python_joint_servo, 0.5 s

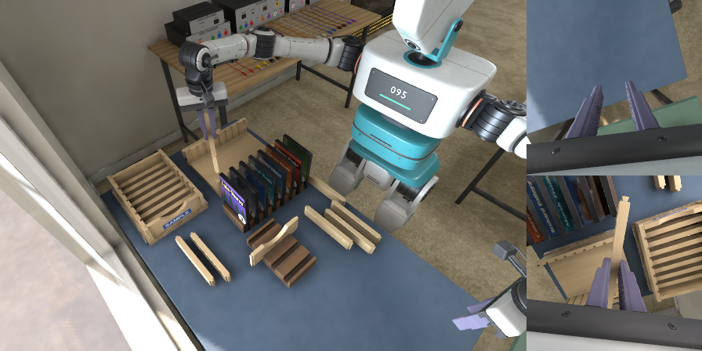R joints 103 37 -84 55 -90 109 -43, 575 -345 1069, -2 -3 -100, 88 -47 0, 13. L joints 104 65 -93 78 -79 100 -89, 478 437 1008, -3 -13 -99, -98 22 0, 38. Torso joints 353. Base. Camera 917 279 1693, -43 -48 -77, -74 68 -1
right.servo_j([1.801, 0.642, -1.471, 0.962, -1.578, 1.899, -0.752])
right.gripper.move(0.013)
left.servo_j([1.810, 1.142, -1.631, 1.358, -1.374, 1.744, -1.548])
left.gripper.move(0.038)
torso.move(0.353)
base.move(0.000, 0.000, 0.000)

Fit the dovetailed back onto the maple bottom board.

right.servo_j([1.711, 0.778, -1.499, 0.948, -1.630, 1.789, -1.275])
right.gripper.move(0.000)
left.servo_j([1.811, 1.142, -1.631, 1.360, -1.374, 1.744, -1.547])
